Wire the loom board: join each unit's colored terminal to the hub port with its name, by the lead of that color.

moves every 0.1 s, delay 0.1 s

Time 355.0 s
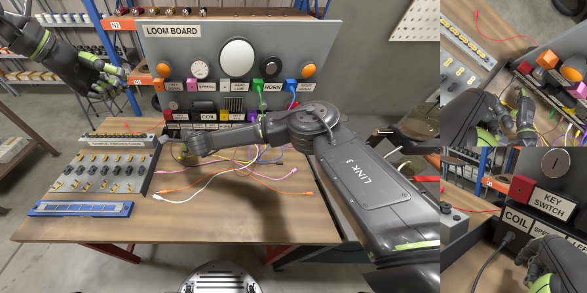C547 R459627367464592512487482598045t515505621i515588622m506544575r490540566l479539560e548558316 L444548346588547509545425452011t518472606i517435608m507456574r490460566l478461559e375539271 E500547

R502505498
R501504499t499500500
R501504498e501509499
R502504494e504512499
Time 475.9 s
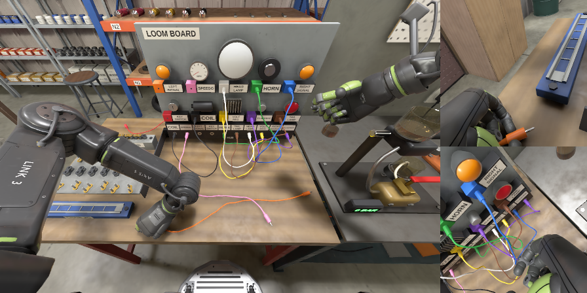C547 R554557338410542513543576549011t517528606i518565608m506544574r490540566l479539559e629547261 L444636299471592526568500574001t517466606i519443607m506456567r490459560l479460554e417551312 E500547

L505471513502501498500m500499497l500499498
L508473518505504494500r500499498
L511476523508507490500
L514479527510509488500
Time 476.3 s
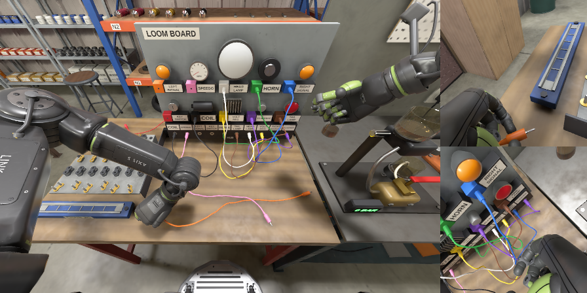C547 R554557338410542513543576549011t517528606i518565608m506544574r490540566l479539559e629547261 L447625306478592532570492571001t517466606i519444608m506455563r490458557l478458552e413542309 E500547

L517483530511509487500r499499499l500500499
L519488532510509487500
L520491534510509487500
L520495535511509487500e496496497
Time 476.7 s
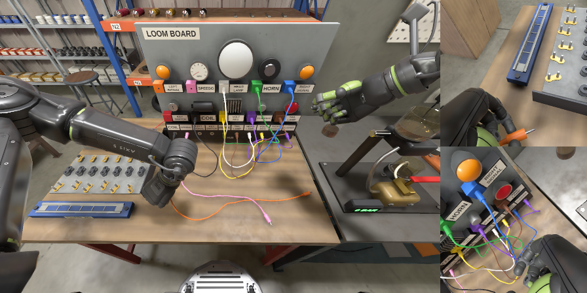C547 R554557338410542513543576550011t517528606i518565608m506544574r490540566l479539559e629547261 L456618320501589547575469558001t517466606i519444608m506455563r489457556l478458551e410538307 E500547

L520498534511509487500t501492496i501507496
L520501535510509487500t502490495i502509495
L519504534510509487500t502489494i502510494
L518506535511509487500t502487493i502512493
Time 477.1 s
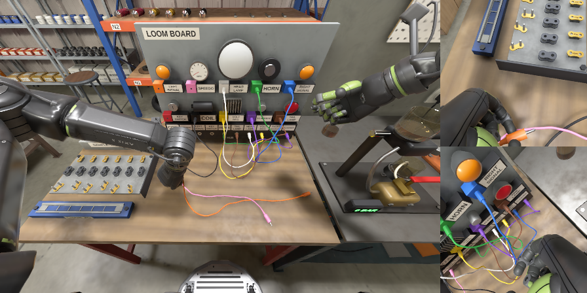C547 R554557338410542513543576549011t517528606i518565608m506544574r490540566l479539559e629547261 L466618336524578557574447542001t517465606i519444608m506455563r489457556l478458551e408540307 E500547

L516508534510509487500t502486492i503513492
L514510533510509487500t502485492i502514491
L512512533511509487500e493516498
L509512532511508487500
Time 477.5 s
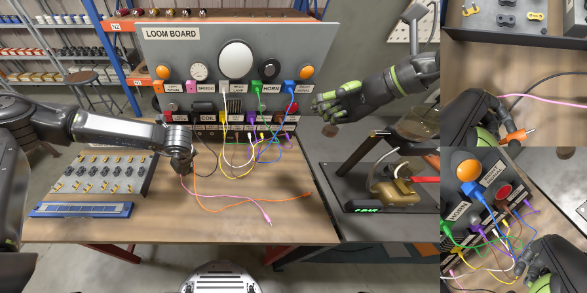C547 R554557337410542513543576549011t517528606i518565608m506544574r490540566l479539559e629547261 L475622353548560564565427520001t517465606i519444608m506455563r489457556l478458551e405546306 E500547

L507512532510508487500
L504510530509508488500
L502509528508507489500
L501507527506505493500
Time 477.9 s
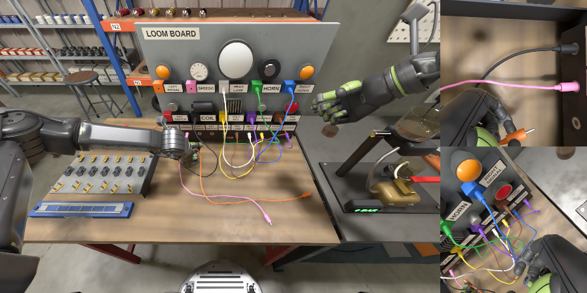C547 R554557337410542513543576549011t517528606i518565608m506544574r490540566l479539559e629547261 L478626366563544564554416504001t517465606i519444608m506455563r489457556l478458551e402554304 E500547

L500505525503502497500e507504504
L500503521t503487493i503512493
L500501514i503513492
L499500506t501490496i502510495m500500499r500499499
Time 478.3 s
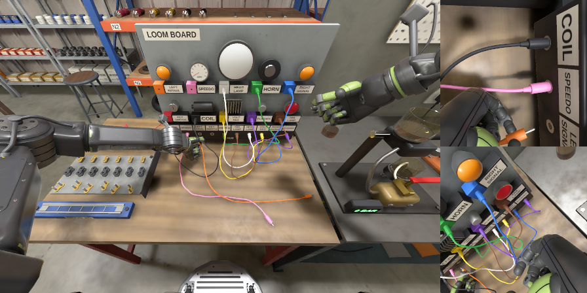C547 R554558337410542513543576549011t517528606i518565608m506544574r490540566l479539559e629547261 L479628376567538564550413500001t518465606i519444608m506455563r489457556l478458551e405556306 E500547

Lt501493497i502507496
hold
L499499499i501508496
hold
